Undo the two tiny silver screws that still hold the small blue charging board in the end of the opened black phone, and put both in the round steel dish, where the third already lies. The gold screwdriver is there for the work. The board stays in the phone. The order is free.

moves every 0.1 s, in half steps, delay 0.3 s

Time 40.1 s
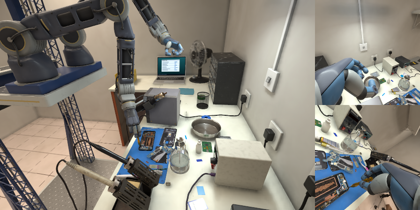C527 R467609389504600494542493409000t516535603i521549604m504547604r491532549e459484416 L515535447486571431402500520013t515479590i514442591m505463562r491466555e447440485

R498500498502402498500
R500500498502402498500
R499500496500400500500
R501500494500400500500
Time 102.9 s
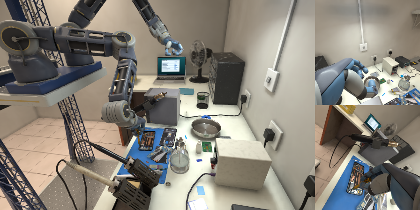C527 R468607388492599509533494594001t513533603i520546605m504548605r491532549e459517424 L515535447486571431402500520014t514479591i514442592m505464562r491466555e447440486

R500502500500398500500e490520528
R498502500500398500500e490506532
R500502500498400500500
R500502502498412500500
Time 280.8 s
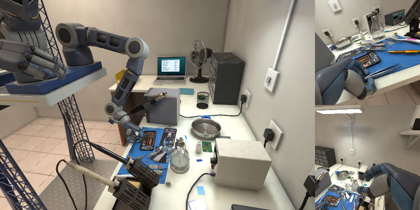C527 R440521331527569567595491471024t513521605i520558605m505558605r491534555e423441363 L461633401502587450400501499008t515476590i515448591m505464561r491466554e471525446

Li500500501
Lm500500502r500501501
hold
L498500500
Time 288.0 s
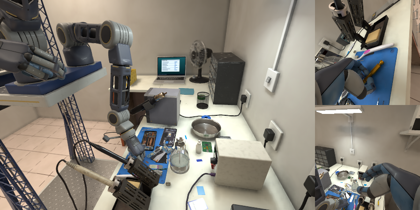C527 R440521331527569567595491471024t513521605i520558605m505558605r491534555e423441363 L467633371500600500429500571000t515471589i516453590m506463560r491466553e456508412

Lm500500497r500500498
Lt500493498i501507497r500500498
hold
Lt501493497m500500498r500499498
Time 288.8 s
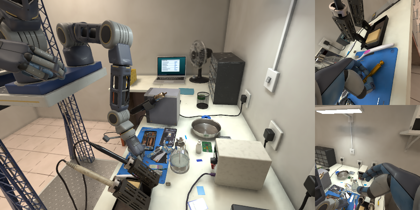C527 R440521331527569567595491471024t513521605i520558605m505558605r491534555e423441363 L467633371500600500429500571000t514470590i516453591m506463555r491466549e456508412

L498484502
R500500502 L500480502
R510506511 L500472502e505478507
R521512519500498502500 L500462502498500500500
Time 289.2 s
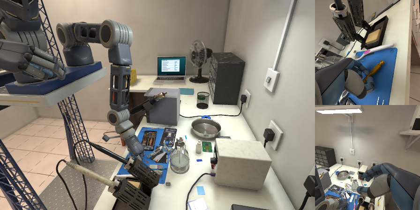C527 R440521331527569567595491471024t513521605i520558605m505558605r491534555e423441363 L466632371500600500429500571000t515470590i516453591m506462553r491465548e456506412

R537520529 L505444505496498503500
R550530537500496502500 L511428506493494505500
R561538548501496504500 L522412515485488508500
R571542554501496504500 L532402524477482511500
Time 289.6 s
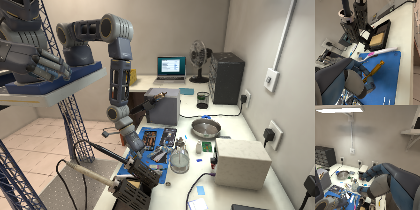C527 R442523333526569567595492471024t513521605i520558605m505558605r491534555e424441364 L467627372500600500429500571000t515470590i516453591m506462552r491465548e457502413

R577544558501496504500e546524538 L541402530472478514500
R577546558501496504500e548528538 L547408534466474519500
R577546558501496504500e542528536 L552414537463472522500
R575544556501496504500e538530537 L554422539462472520500
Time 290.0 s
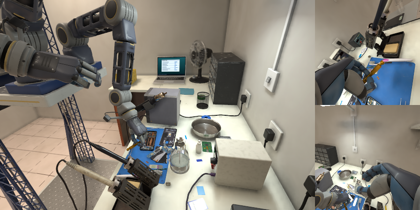C527 R455531343523569568596494474024t513521605i520558605m505558605r491534555e431444370 L471608374495599489423503564000t515470590i516453591m506462552r491465548e463487424

R575544556501496504500e538532537 L554430539462470520500
R575544556501496504500e535532535 L554436537460470520500
R566540551e531532530 L547448534464474519500
R555534543500498502500e526530527 L539460529470478516500
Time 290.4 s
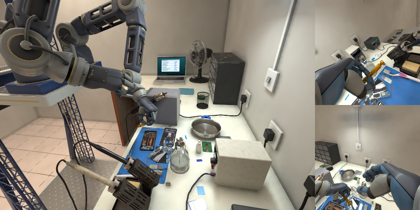C527 R474543356517569570598498478024t513521605i520558605m505558605r491534555e442452380 L484588382486590458410506543000t515470590i516453591m506462552r491465548e472479459

R541524530500498502500 L529468520477484511500
R529516522 L520478515485488506500
R514506510500500500500 L509488507492494503500
R503500504
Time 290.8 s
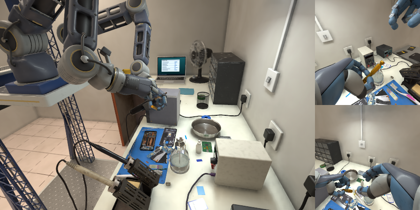C527 R488551367514569571598501480024t513521605i520558605m505558605r491534555e448458386 L494577388485575435403502524000t515470590i516453591m506462552r491465548e473482479

L498498500t501493497i502508495r500499499
hold
hold
L498498500
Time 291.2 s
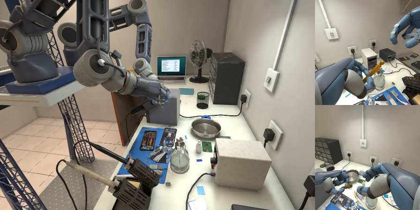C527 R491553369513569571598501481024t513521605i520558605m505558605r491534555e449458387 L496575389486571431402500520000t515470590i516453591m506462552r491464548e473483482

hold
L498498498
hold
hold
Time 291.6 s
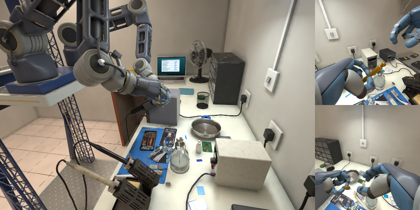C527 R491553369513569571598501481024t513521605i520558605m505558605r491534555e449458387 L496575389486571431402500520000t514470590i518454591m506462552r491464547e473483482

hold
R492504511497506494500
R487512524494512487500
R487520536493516483500
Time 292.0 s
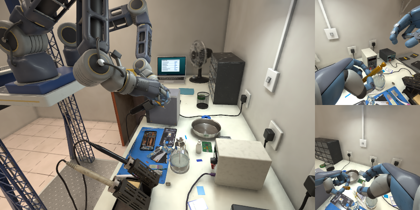C527 R491553369513569571598501481024t513521605i520558605m505558605r491534555e448458387 L496575389486571431402500520000t514470590i518454591m506462552r491464547e473483481

R490526542491518483500
R496530543492514487500
R501530538495510491500
R505526532497506494500e518528524
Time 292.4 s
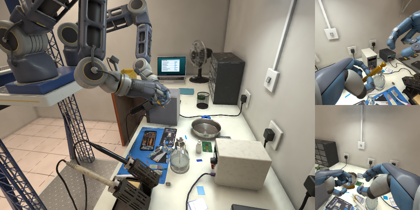C527 R490557375529570565595489470024t513521605i520558605m505558605r491534555e449459390 L496575389486571431402500520000t514470590i518454591m506462552r491464547e473483482

R505522523
R507518517
R506514513
R503510510 Lt503493497
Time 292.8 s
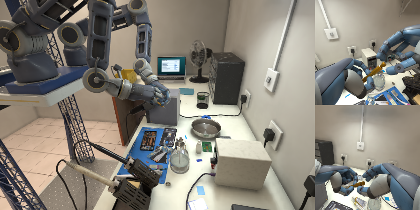C527 R491563382535571562593484466024t513521605i520558605m505558605r491534555e453464395 L496575389486571431402500520000t514470590i518454591m506462552r491464547e473483481

R501504506
hold
hold
hold
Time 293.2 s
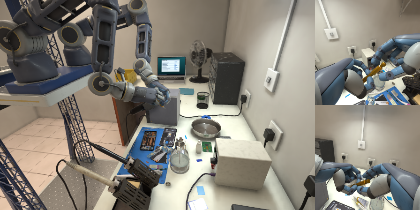C527 R492566384535571562593484466024t513521605i520558605m505558605r491534555e454466396 L496575389486571431402500520000t515470590i518454591m506462552r491464547e473483482

hold
hold
R500498502
hold
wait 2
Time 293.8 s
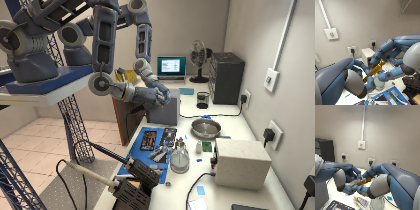C527 R492566384535571562593484466024t513521605i520558605m505558605r491534555e454466396 L496575389486571431402500520000t516471590i518454591m506462552r491464547e473483482

Rt500505500i500496500m500495500
hold
Rt500505500i500496500m500495500
Rt500505500i500496500m500495500
Rt499505500i500496500m500495500
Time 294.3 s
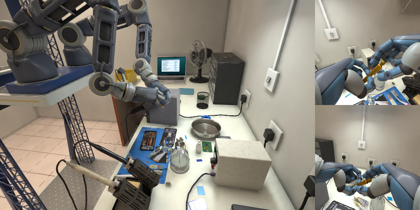C527 R492566384535571562593484466018t513524605i520555605m505555605r491534555e454466396 L496575389486571431402500520000t516471590i518454591m506462552r491464547e473483482

Rt499505500i500496500m500495500
Ri500495500m500496500
Rt500502499i500499500m500499499
Rt501507497i499498499m500496498r500500499
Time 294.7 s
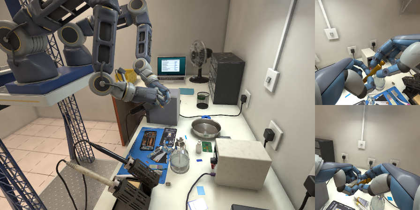C527 R492566384535571562593484466008t513530605i520551605m505550606r491534555e454466396 L496575389486571431402500520000t516471590i518454591m506462552r491464547e473483482

Rt501510496i499498498m500496497r500500497
Ri499496498m500495497
Rt501511496i499495498m500493497
Rt501513495i499493498m499492497r500500498
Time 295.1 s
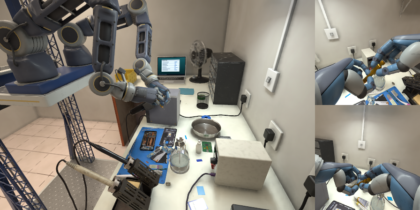C527 R492566384535571562593484466004t513532604i520549605m505549605r491534554e454466396 L496575389486571431402501520000t516471590i518454591m506462552r491464547e473483482

Rt502515494m499491496r500500498
Rr500500498
Rr500500498
Rt501513495r500501498
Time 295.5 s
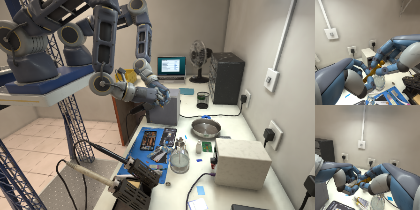C527 R492566384535571562593484466002t513533603i520549605m505548605r491534551e454466396 L496575389486571431402500520000t516471590i518454591m506462552r491464547e473483482

Rt501512496m500493497r500501498
hold
Rt500511496i499494498r500501498
Rt500510496m500494497
Rt500509496i499495498
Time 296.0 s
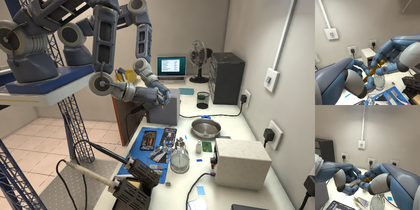C527 R492566384535571562593484466002t513534604i520549605m505548605r491534549e454466396 L496575389486571431402500520000t516471590i518454591m506462552r491464547e473483482

Rr500497502
Rr500497502
Rr500497502
hold
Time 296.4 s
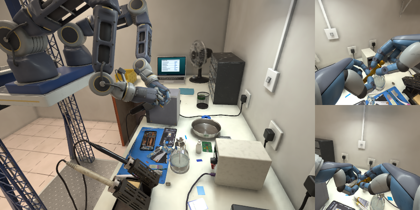C527 R492566384535571562593484466002t513533604i520549605m505548605r491535547e454466396 L496575389486571431402501520000t516471590i518454591m506462552r491464547e473483482

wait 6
Lt501496498i499504498
Lt499500500i500501500
Lt500502500i500498500
Lt500504501i501496500
Lt500508500i500489500m500501502r500501502
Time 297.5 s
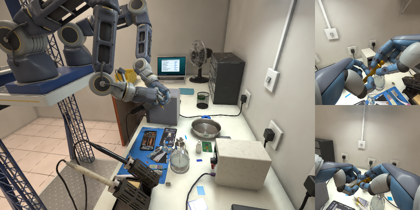C527 R492566384535571562593484466003t513533603i520549605m505548605r491532549e454466396 L496575389486571431402501520001t516471590i517454591m506462552r491464547e473483482

Lt499509500i498489500m500501505r500501504
Lt499504500i498493500m500500506r500501504
Li497498500m500500505r500501505
Lm499500505r500501504
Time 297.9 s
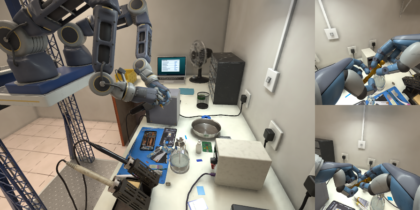C527 R492566384535571562593484466003t513533603i520549604m505548605r491532549e454466396 L496575389486571431402500520012t515478590i517444591m506463554r491464548e473483482

Lr500501504
Lm500501503
hold
hold
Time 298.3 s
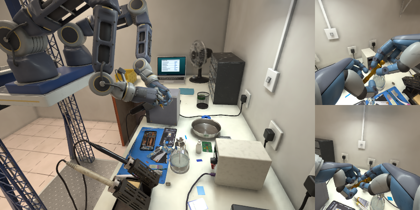C527 R492566384535571562593484466003t513533603i520549604m505548605r491532549e454466396 L496575389486571431402500520014t514479591i514442591m505463561r491466554e473483482

L499486510
L501470524500498502500
L500454540499496504500
L493444550497494508500
L476446556497488521500
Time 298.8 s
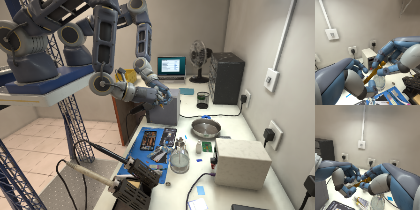C527 R492566384535571562593484466003t513533603i520549604m505548605r491532549e454466396 L496572391486571431402500520013t514479591i514442591m506464562r491466555e472480484

L457454555497480533500
L443478539496474539500
L436502517494472541500
L434520503494470541500
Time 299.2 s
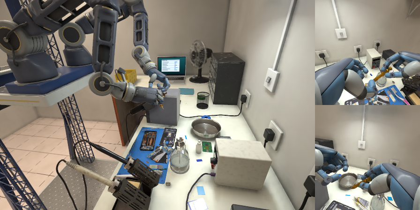C527 R492566384535571562593484466003t513533603i520549604m505548605r491532549e454466396 L491561402483567428402486510013t514479591i514442591m506464562r491466555e465467493

R498498500 L431528498496472543500
L432534492496472543500e516528488
L434538487494472541500e521542491
L433544483494472541500e526552486
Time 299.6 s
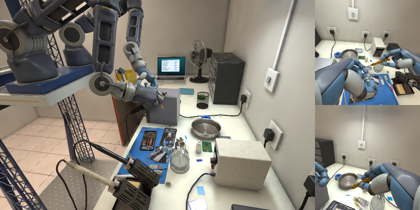C527 R492566385535571562593484466003t513533603i520549604m505548605r491532549e454466396 L477564404479558421411456491013t514479591i514442591m506464562r491466555e464466493

L435548481496472543500e526564482
L436552477496472541500e528574484
L435554473494472541500
L439558472494472541500
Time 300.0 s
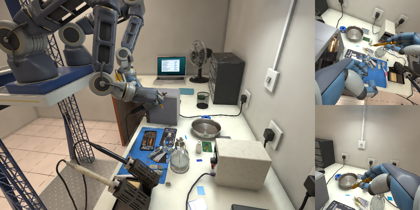C527 R492566384535571562593484466003t513533603i520549604m505548605r491532549e454466396 L465572401480549415430432478013t514479591i514442591m506464562r491466555e468473491

L444564474496472543500
L448572477496472543500
L453578481496472541500
L463580485495476535500
